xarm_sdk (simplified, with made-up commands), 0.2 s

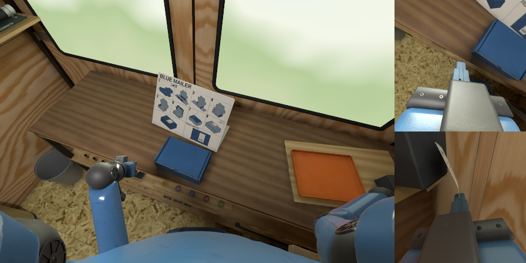R 249 -878 146, -6 -97 -22, 23 -23 95, 0. L 391 266 182, 50 0 -86, -1 -100 0, 0. Base. Head 0 56. Camera 101 0 860, 56 0 -83, 0 -100 0
right.set_servo_cartesian([249.1, -877.7, 146.0, 102.9, 13.8, -0.5])
right.set_gripper_position(1)
left.set_servo_cartesian([390.9, 265.9, 182.3, 179.9, -30.2, -0.3])
left.set_gripper_position(0)
base.move(0.0, 0.0, 0.0)
head.move(0.0, 56.0)

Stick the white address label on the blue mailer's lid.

right.set_servo_cartesian([267.6, -866.0, 181.2, 102.5, 22.1, -1.9])
right.set_gripper_position(0)
left.set_servo_cartesian([391.3, 265.8, 182.1, 179.9, -30.2, -0.4])
base.move(0.1, -0.1, 0.0)
